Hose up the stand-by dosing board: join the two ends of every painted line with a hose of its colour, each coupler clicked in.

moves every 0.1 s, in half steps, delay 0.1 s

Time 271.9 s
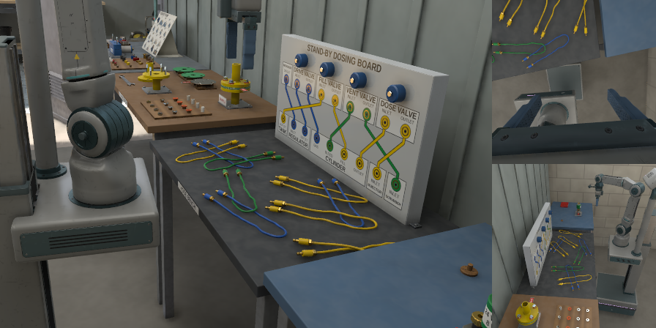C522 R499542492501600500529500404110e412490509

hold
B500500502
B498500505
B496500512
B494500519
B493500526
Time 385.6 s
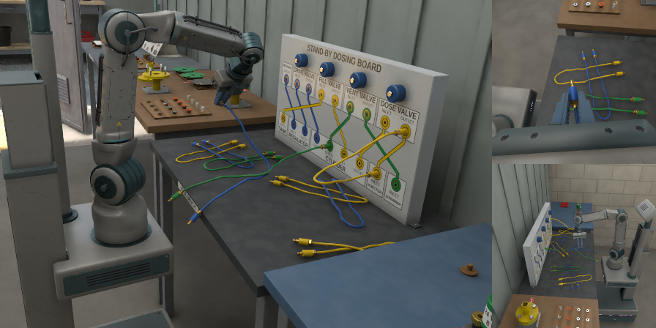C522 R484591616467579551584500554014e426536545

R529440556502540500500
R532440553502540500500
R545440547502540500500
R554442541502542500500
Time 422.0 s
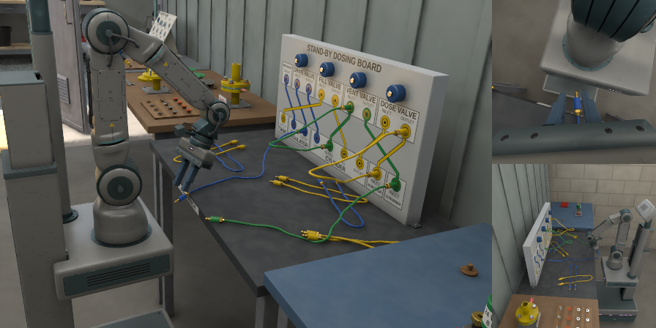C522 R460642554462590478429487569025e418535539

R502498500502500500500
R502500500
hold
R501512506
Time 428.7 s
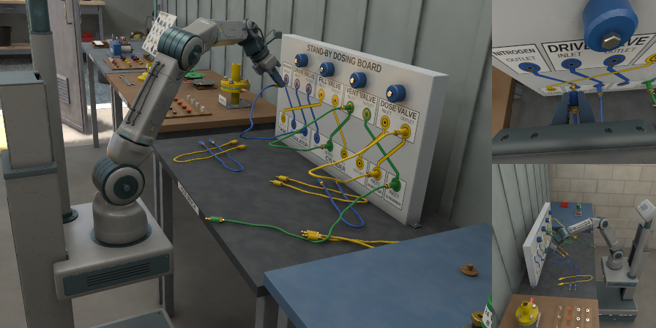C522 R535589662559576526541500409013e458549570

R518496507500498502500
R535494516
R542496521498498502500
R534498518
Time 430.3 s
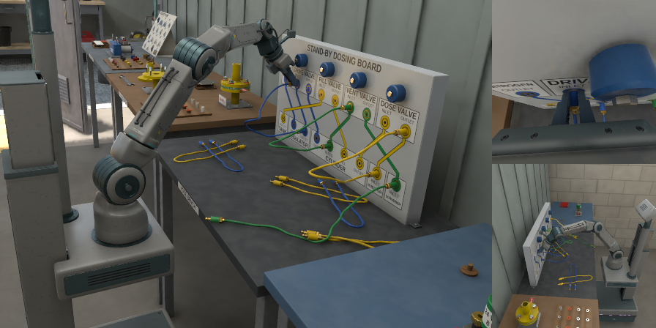C522 R547589667559576528543500410013e467556577

hold
R487498496498500502512
hold
hold
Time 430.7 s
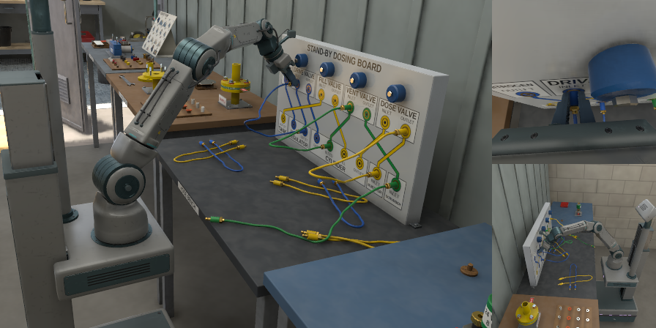C522 R547589667558576527542500409019e467556577

hold
R490488490498496502500
R463464478500486502500
R433452470500478500500
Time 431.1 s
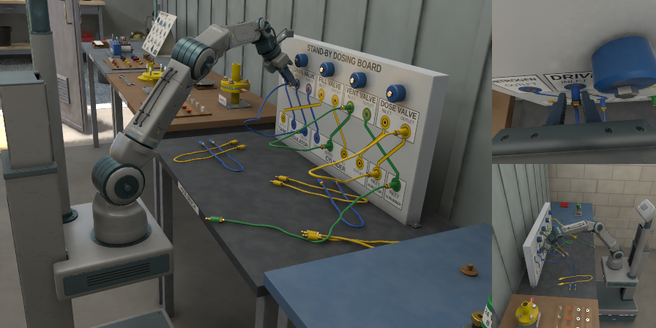C522 R545588667557577528544500410025e466555576

R411460468500470500500e449446424
R399484470500466500500
R394506467500462502500
R389522470500460502500
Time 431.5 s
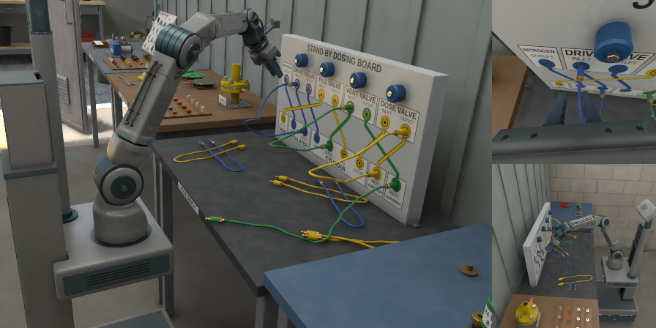C522 R529581661551577538560500420025e456545562

R387528470500460502500
R389528470500460502500
R389528472498460500500
R392530475498460500500
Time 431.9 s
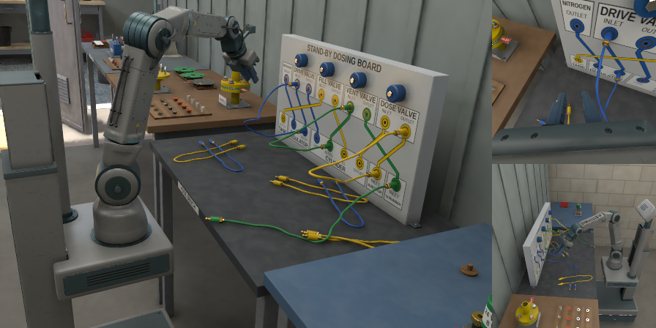C522 R506586655539577551579500439025e439538550

R393532481498460502500
R400534486500460502500
R409538494500458502500
R424544508500458502500
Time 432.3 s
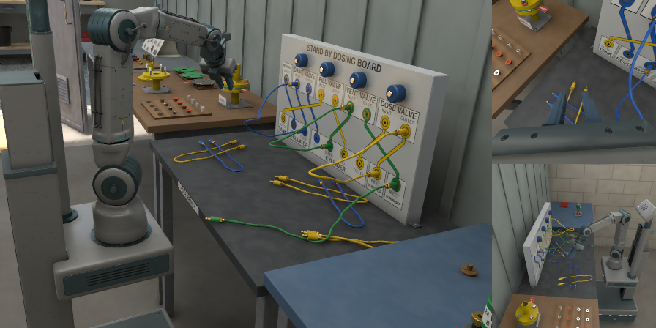C522 R485592651524577559593500463025e420536546

R442554525498458502500
R458566536498460500500
R467574539500460500500
R474580535500460500500
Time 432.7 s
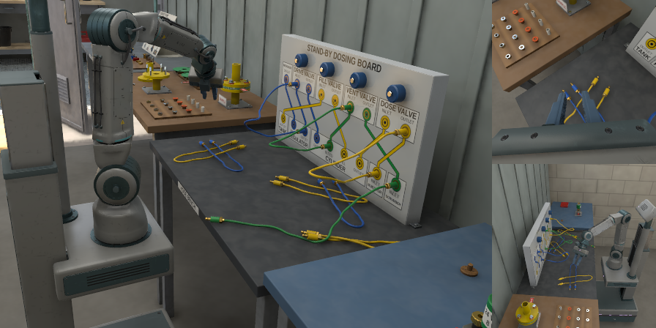C522 R473603655506578562600500490025e423536546

R478586533500458500500
R481588530500458500500
R482590526500460500500
R487590519500460500500
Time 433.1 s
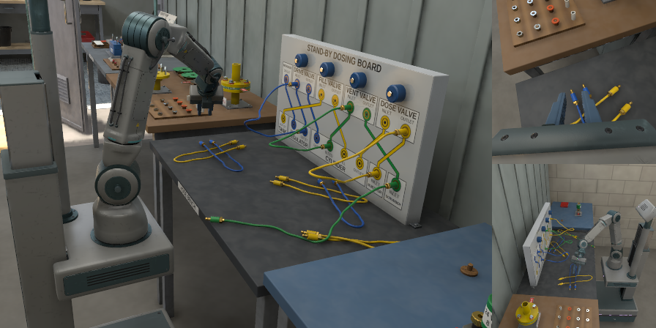C522 R468620662488578561598500519025e443539552

R490592510500460500500e611550530
R495572505500468500500
R500538500
R498508498500496500500
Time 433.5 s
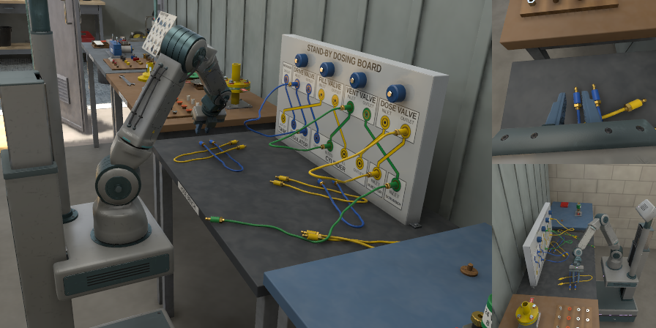C522 R466638665472578556589500545025e465549558

hold
hold
R505520503
R509538504500502500500
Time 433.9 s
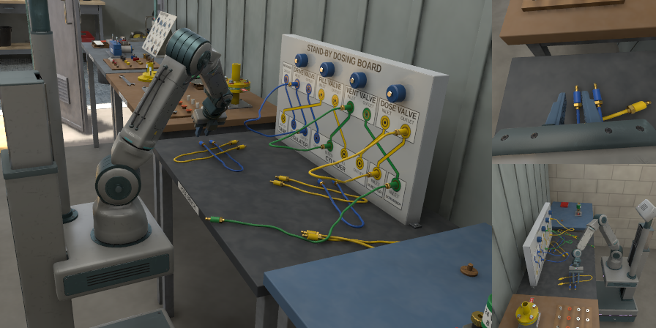C522 R466639664472578556589500546025e465548558

R509548504
R504538501
R500526498
R500514498
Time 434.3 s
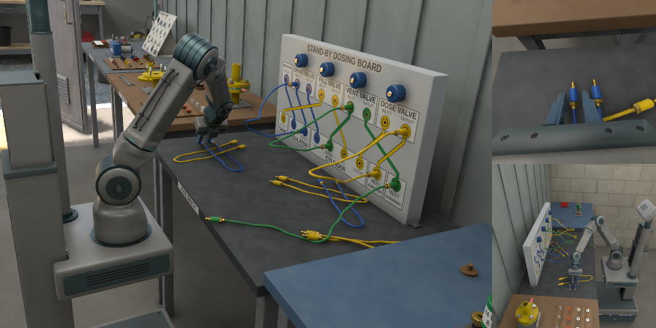C522 R467647665472578556589500545025e470552561

hold
hold
R500500500500500500475
hold
